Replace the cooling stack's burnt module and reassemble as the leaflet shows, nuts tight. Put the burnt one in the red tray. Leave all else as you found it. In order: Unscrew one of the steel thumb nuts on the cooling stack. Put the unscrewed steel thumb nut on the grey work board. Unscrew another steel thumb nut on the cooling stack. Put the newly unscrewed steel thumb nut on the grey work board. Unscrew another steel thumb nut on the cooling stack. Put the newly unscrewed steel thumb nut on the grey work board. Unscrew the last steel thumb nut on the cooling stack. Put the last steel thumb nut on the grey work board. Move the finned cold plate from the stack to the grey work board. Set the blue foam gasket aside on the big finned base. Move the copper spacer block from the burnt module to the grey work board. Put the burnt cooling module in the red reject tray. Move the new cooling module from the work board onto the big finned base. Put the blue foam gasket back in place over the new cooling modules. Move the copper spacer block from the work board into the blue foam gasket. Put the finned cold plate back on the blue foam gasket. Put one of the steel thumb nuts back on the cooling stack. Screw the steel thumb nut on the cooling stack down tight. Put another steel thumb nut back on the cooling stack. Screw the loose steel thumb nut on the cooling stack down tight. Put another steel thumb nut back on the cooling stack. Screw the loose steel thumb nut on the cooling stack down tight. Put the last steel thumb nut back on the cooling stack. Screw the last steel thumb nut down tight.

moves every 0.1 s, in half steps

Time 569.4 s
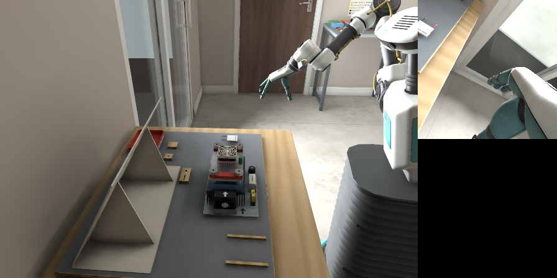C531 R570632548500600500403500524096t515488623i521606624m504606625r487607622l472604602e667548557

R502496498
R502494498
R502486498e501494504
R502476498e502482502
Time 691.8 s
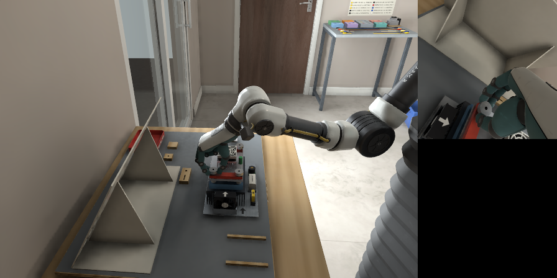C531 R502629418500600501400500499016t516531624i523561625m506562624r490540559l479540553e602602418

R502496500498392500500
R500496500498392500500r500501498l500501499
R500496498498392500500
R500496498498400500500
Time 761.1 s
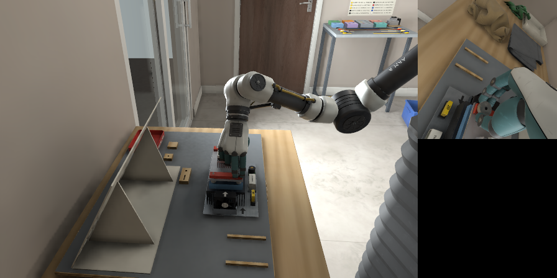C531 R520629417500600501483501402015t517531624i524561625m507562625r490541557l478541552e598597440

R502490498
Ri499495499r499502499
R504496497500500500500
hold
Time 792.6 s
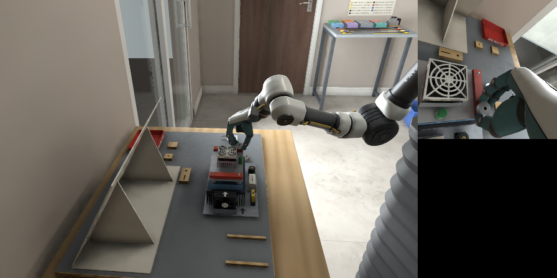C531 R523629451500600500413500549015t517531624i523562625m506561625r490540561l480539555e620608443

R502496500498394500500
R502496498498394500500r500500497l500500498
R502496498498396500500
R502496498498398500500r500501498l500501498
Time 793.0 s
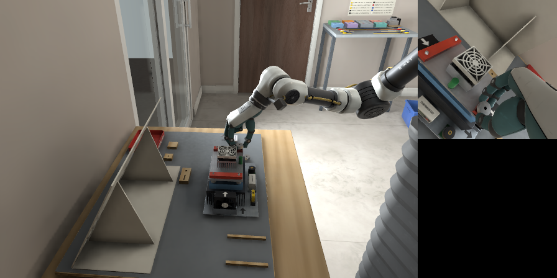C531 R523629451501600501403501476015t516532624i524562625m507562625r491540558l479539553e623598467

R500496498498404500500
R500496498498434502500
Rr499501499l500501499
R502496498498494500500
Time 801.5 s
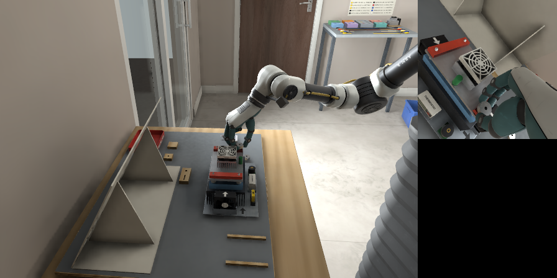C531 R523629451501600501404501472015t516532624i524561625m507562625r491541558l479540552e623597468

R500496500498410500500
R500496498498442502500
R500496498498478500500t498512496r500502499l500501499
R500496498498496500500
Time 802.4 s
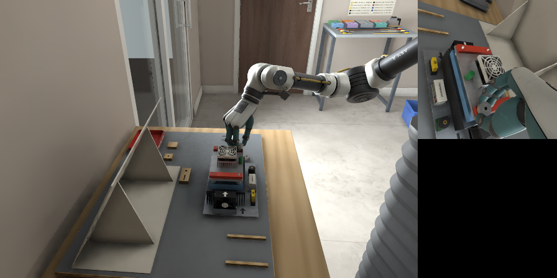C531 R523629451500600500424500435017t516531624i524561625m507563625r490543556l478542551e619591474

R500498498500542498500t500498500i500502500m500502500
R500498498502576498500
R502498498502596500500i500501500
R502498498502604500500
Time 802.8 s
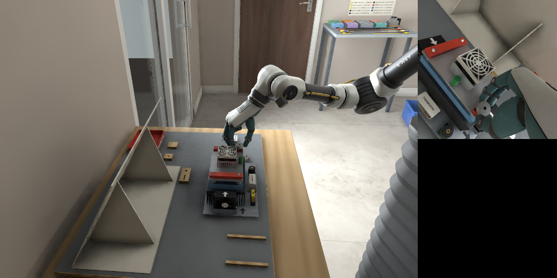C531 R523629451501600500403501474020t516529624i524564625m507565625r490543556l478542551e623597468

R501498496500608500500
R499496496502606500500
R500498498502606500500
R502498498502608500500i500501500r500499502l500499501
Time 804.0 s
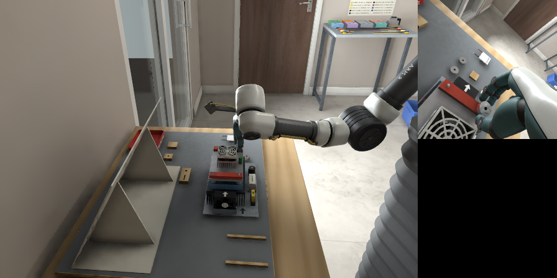C531 R523629451500600500503500600022t515528624i524565625m507565625r490541560l478541554e600601423

Rr500499503
Rl500500502
Rt500505500i500495500m500496500r500500504l501498505
R502496498500498500500i500495500
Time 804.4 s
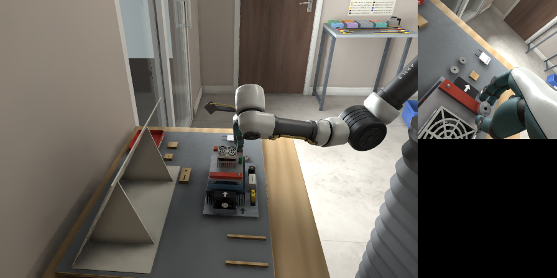C531 R523629451500600500503500600019t515529624i524563625m507564625r490540564l479540558e600601423

R502496498500496500500i500495500
R502496500500494500500t500501500i499500500m499500500
R502496500500480500500t500506498i499497499m499498499r500500499l500500499
R502498500500444500500t501512496i499495498m499495498r500500497l500500497
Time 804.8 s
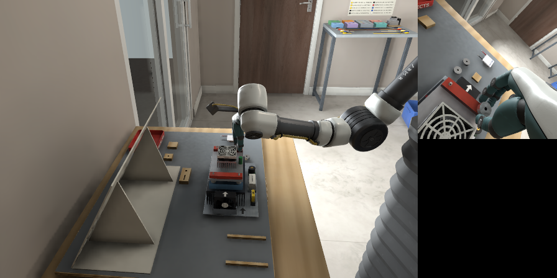C531 R523629451500600500491501600017t515530624i524562625m506563625r490540565l479539559e602602424

R504498499500410500500t501515496i499494498m500494498l501500497
R504496499500396500500i499494498r500500497
R504496501500394502500t500514496r500500497l501501498
R504496501500394502500i499494498l500500498
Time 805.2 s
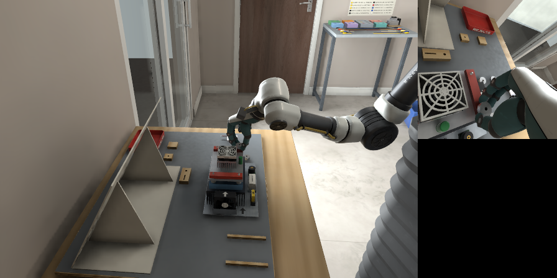C531 R523629450501600500427500568015t517531624i524561625m506562625r490540561l479539556e615608434

R502496502500392502500t498514496r500500497l500500498
R502496500498394500500r500500497l500500498
R502496500498394500500
R500496500498396500500r500501498l500501498
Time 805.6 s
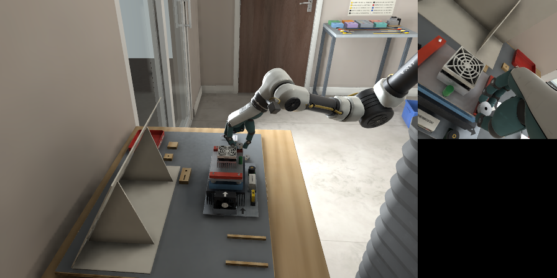C531 R523629450501600500400501508016t517531624i524561625m506562625r490540559l479539553e623603457

R500496500498394500500
R500496500498398500500
R500496500498410502500t498513496r499501499l500501499
R500496500498446502500
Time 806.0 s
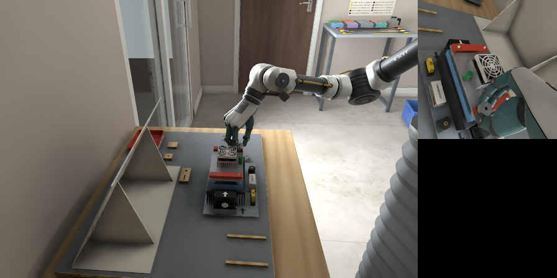C531 R523629450501600501420501441015t516531624i524561625m506562625r490541557l479540552e620592473

hold
Rr500501499l500501499
hold
Rt498509497i499496499m500496498
Rt500503500i500499500m500499500l500499500
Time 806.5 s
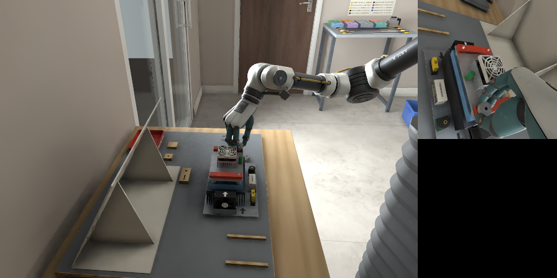C531 R523629451500600500425500434016t516531624i524561625m506562625r490542556l478542551e619591474

R498496500500512498500t500499500i500501500m500501500r500499501l500499501
R498498500500546498500t500497500i500503500m500503500
R500498498500580500500
R501498496500598500500
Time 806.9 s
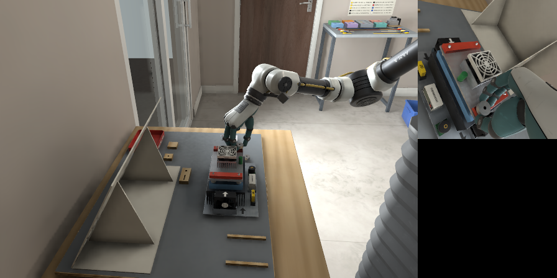C531 R523629451501600500412501452020t516528625i524564625m506564625r490541557l478541552e622595471

R501496496502602500500r500500501l501500501
R501498496502606500500i500501500r500499504l501498503
R501498496502608500500t499500500l501498505
R500498498502608500500
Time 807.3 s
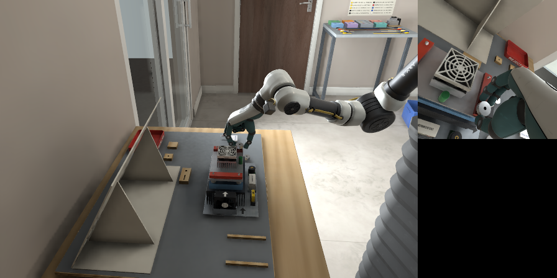C531 R523629451500600499406501533023t516528624i524565625m506565625r490540560l479539554e622606450

R500498498504606499500r500500502l500500503
R502498498504606497500m500501500r500500502l500501503
R501498496502608498500r500500502l500500502
R499496496502608498500r500500502
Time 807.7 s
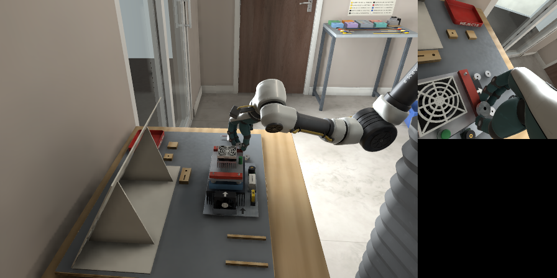C531 R523629451500600499455501589023t515528624i524566625m506566625r490540563l478539558e611606429

R502496498502602498500r500500502l501500501
R502494498502568500500r500500502
R502496498502528500500r500500502
hold
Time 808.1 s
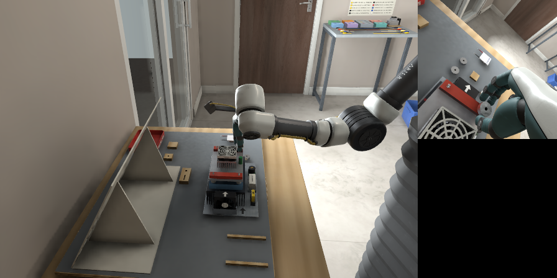C531 R523629451500600500503500600023t515528624i524566625m506566625r490540565l479539559e600601423

hold
hold
R502496498
Rt500505500i500495500m500496500
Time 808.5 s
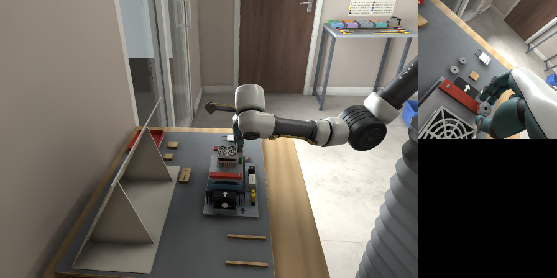C531 R523629451500600500503500600023t515528624i524565625m506566625r490540566l479539559e600601423

R502496498500498500500
R504496497500496500500t500505500i500495500m500496500
R504496499500494500500t500501500i500499500
R504496499500476500500t501506498i499497499r500500499
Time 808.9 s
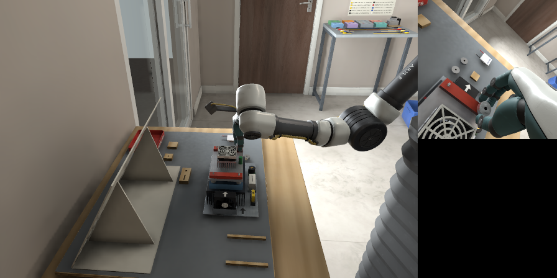C531 R523629451500600500499500600018t515529625i524563626m506563625r490540566l479539559e601601423

R502498500500440500500t501512496i499494498m500496498r500500497l500500498
R502498500500408500500t501516495i499492497m500495497
R504496499500396502500r500500497l500500497
R502496500500396502500m500495498r500500497
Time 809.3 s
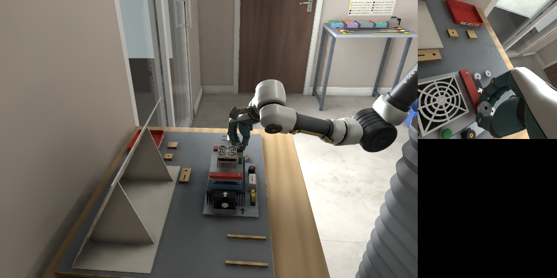C531 R523629450501600500439500579015t516532624i524561625m506562624r490540563l479539557e612607430

R502496500500396502500r500500497l501501498
R502496500498394500500t499514496r500500497l501501498
R500496500498394500500
R500496500498394500500r500501497l500500498
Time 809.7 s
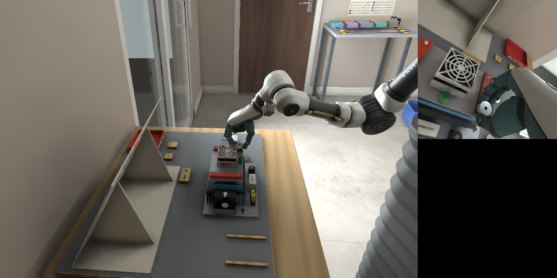C531 R523629451501600500401501516015t516532624i524561625m506562624r490540560l479540554e622606451

R500496500498392502500
R500496500498396500500l500500498
R500496498498400500500
R500494498498414500500r499501499l500501498
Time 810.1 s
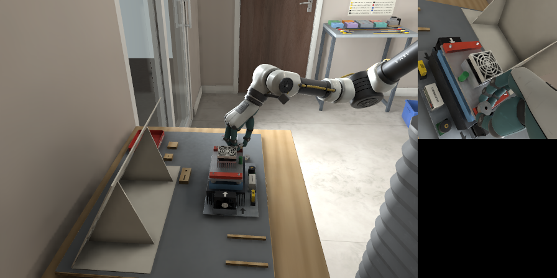C531 R523629451501600501416501445015t516532624i524561625m506562624r491541557l479540552e621594471

R500494498496450501500
R500494498498482500500
Rr500501499l500501499
hold
hold
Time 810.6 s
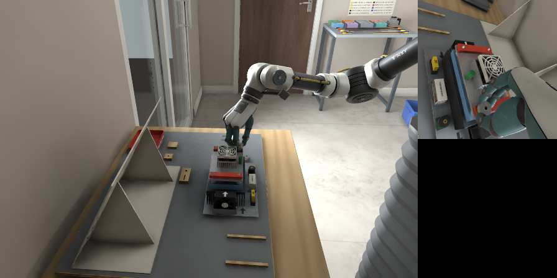C531 R523629451500600500425500434015t516532624i524561625m506562625r490542556l478542551e619591474

R500496498500502500500t499512496
R500496498500510500500t499505498i499497499m500498499
R500496498500542500500t500499500i500501500m500501500
R500496498500576500500t500498500i500503500m500503500
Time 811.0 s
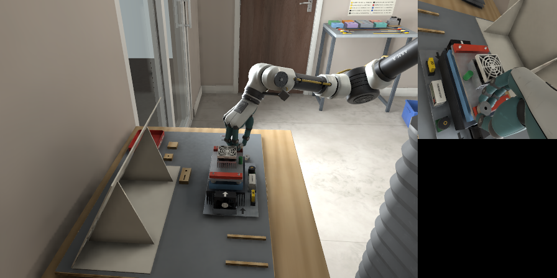C531 R523629451501600500418501443016t516531624i524561625m506563625r490542556l478542551e620592473

R500496498500596500500t500498500i500503500m500503500
R502498498502604500500m500501500
R502498498502608500500
R501498496502608500500t500499500r500499502l500499501
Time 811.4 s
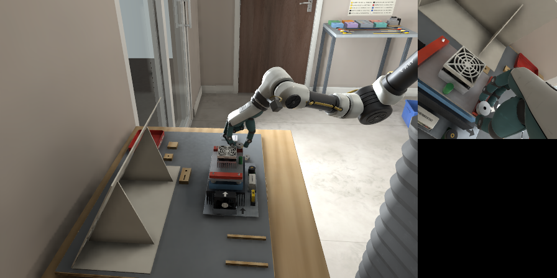C531 R523629451500600499401500512021t515529624i524564625m506565625r490542556l478542551e624604457

R499500496502608500500i500501500m500501500r500497503l501498503
R500500498504606497500r500498506l501497503
R502498498504606497500l501498503
R502498498502608498500l501499502
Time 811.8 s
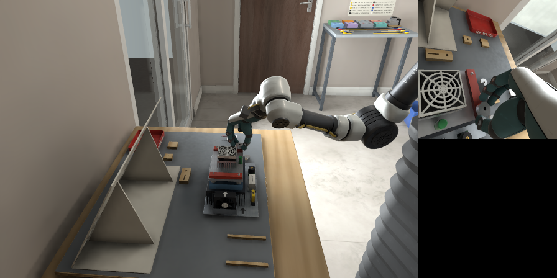C531 R523629451500600499437501578023t515528624i524565625m506566625r490540561l479539554e615608433

R502498498502606498500i499501500r500501503l500500502
R502498498502604498500r500500502l500500502
R504496497502572498500m500500501r500500502
R504496497502532498500r500500502l500500502
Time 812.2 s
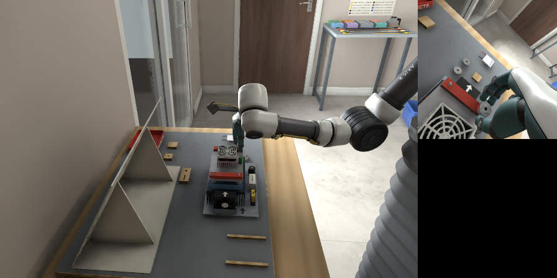C531 R523629451500600499496501600023t515527624i524566625m506566625r490540564l479539556e601602424

hold
Rl500500502
Rr500500501
Rl501500502
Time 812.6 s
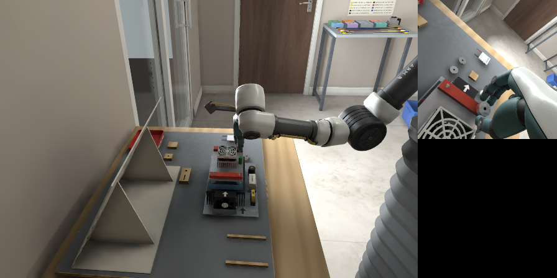C531 R523629451500600500503500600023t515528624i523566625m506566626r490540566l478539559e600601423

Rt500505500i500496500m500495500
R502498498500498500500
R502498498500496502500m500495500
R502498498500496502500t500499500i500496500m500499499
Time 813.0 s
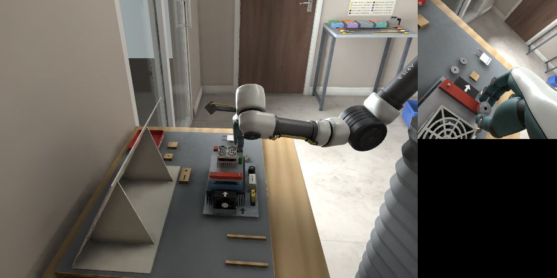C531 R523629451500600500502500600018t515530625i524563625m506563626r490540566l479539560e601601423

R502498498500480500500t500505499i500499500m500497499l500500499
R502498498500442500500t501511497i499497499m500494497r500500497l500500498
R502498500500410500500t501516495i499496498m500492497l500500497
R504496499500398500500t500513496r500500497
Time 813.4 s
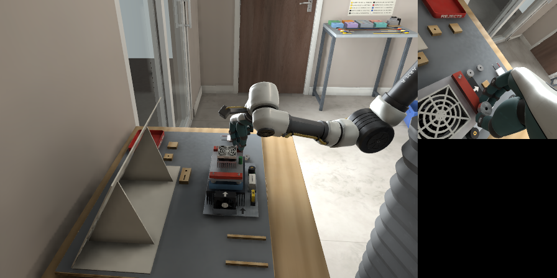C531 R523629450501600500457500590015t517532624i523561625m506562625r490540564l479539557e608605427

R504496499500394500500t499513496r500500497l501501497
R502496502500394502500r500500497
R502496502500394502500r500500497l501501498
R502496500498394500500r500500497l500500498
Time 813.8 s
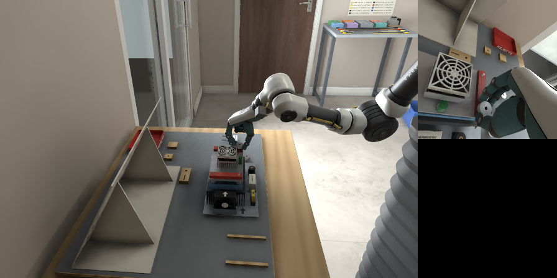C531 R523629450501600501407500536015t517532624i523562625m507562625r490540560l479540555e621607444

R500496500498394500500
R500496500498392500500t498513496r500501497l500500498
R500496500498396500500
R500496500498400500500
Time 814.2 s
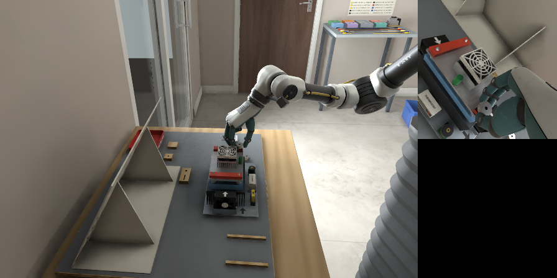C531 R523629451501600501407501462015t517532624i523562625m506562625r490541557l479540552e623597468

R500496500498412500500t497513496r499501499l500501499
R500494498498446500500
R500494498498480500500
R500496498498496500500r500501499l500501499
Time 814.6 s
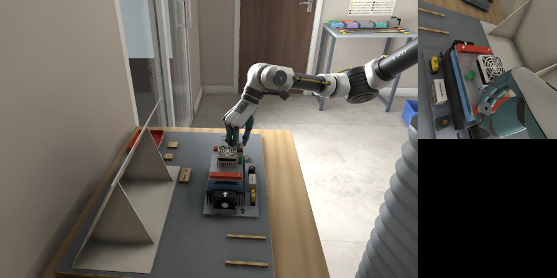C531 R523629451500600500425500434015t516532624i523561624m507562625r490542557l478541552e619591474

hold
hold
R498496498500502500500t498509497i500497499m500495498
R500496498500510500500t499503500i500499500m500498500
R500496498500542500500t500499500i500501500m500501500
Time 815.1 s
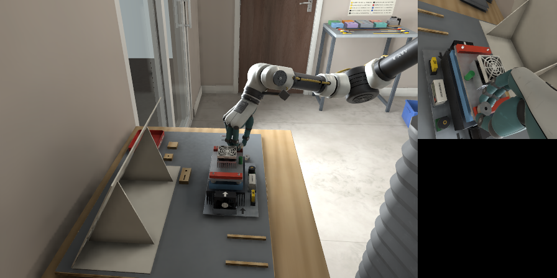C531 R523629451500600500423500436016t516531624i524561624m507562626r490542556l478542551e619591474

R500498500500576498500t500497500i500504500m500503500
R500498498500598500500i500503500
R502498498502604500500
R502498498502606500500i500499500
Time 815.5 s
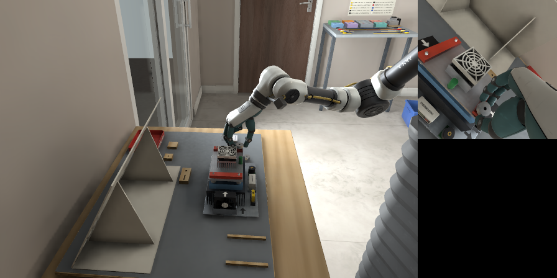C531 R523629451500600499400500493022t516528624i524565625m507565626r490542556l478542551e624601463

R499498496502606500500m500501500r500499501l500499501
R499498496502608500500i500500501r500499504l500500503
R502498498502608498500t499500500i500501501l500499503
R502498498502608498500r500499503
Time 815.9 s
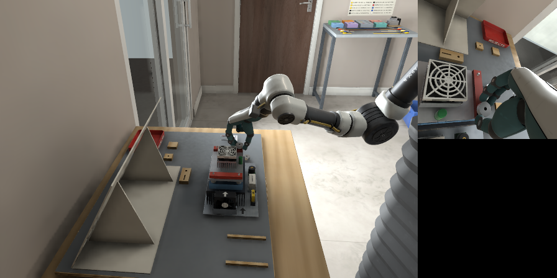C531 R523629451500600499424501564022t516528624i524565625m507566626r490541559l478541553e618608438

R502498498504606497500i500501500r500500502l501498503
R502498498504608497500r500500502l501498503
R502498498502604498500r500500502l501499503
R502496498502574500500r500500502l501499502
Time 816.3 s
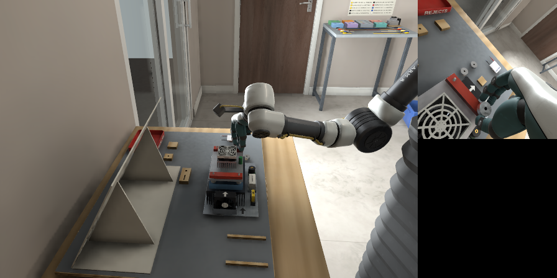C531 R523629451500600499489501599023t515528624i524565625m507566626r490541562l479539557e603603425

R502494498502532500500r500500502l500500502
Rr500500502l500500502
Rr500500502
Rr500500502
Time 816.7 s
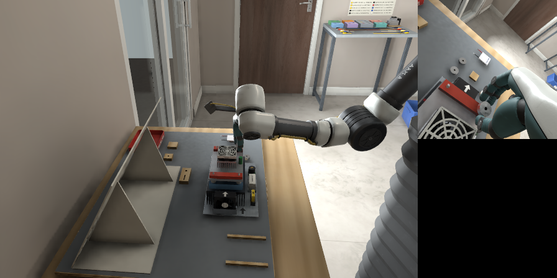C531 R523629451500600500503500600023t515528624i524565625m507566626r490541564l479539559e600601423

hold
R502498498t500505500i500495500m500494500r500499501
R502498498500498500500
R504498499500496500500t500505500i500495500
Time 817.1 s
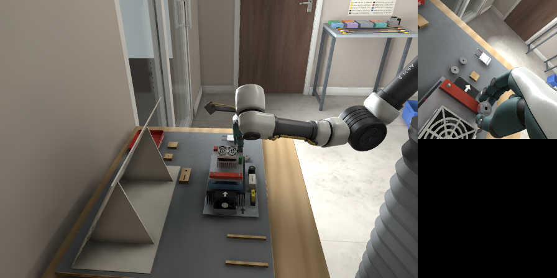C531 R523629451500600500502500600018t515530625i524562626m507563626r490540566l479539559e600601423

R504496499500494500500t500504499i500499499m499498498
R504498499500480500500t501509497i499497498m499496497r500501498l500501498
R502498498500444498500t501515495i499495498m499493496r500500497l501500497
R504496499500410500500t500512496m500494498l501501497
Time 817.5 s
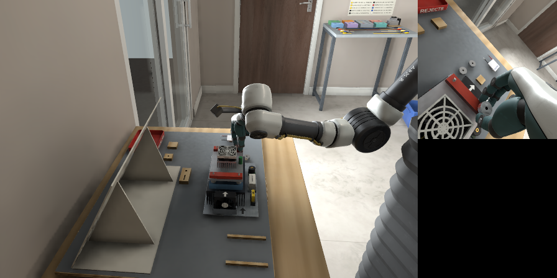C531 R523629450501600500475501597015t516532624i524562625m506562625r490540564l479539557e604603425

R504496499500396502500t500513496m500494498r500500497l501501498
R504496501500396502500r500500497l500500498
R502496500500394500500t499512496l500500498
R502496500500394500500r500500497l500500498
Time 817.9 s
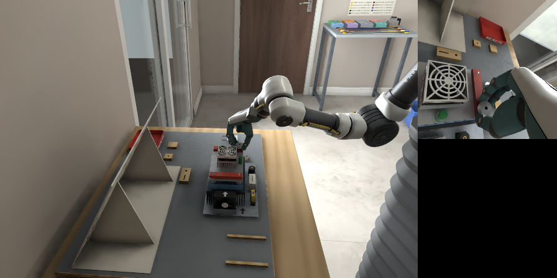C531 R523629450501600501415500553015t517531624i524562625m506562625r490540561l479540554e618608438

R500496500498394500500
R500496500498394500500t498513496r500501497l500501498
R502496500498396500500
R502496500498396500500
